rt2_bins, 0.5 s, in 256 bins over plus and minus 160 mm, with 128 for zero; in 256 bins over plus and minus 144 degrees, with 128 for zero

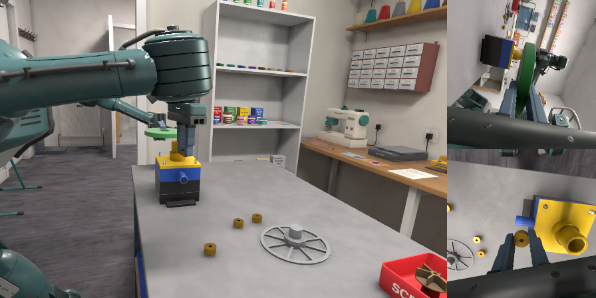R 453 -71 157, 0 -1 -100, -20 98 -1, 23. L 503 297 145, -15 -99 1, 1 0 100, 16. Base. Camera 203 -714 323, 48 85 -22, 88 -48 6

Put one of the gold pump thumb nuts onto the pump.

0 98 160 144 128 128 168 255 128 132 126 128 128 128 223 128 128 128
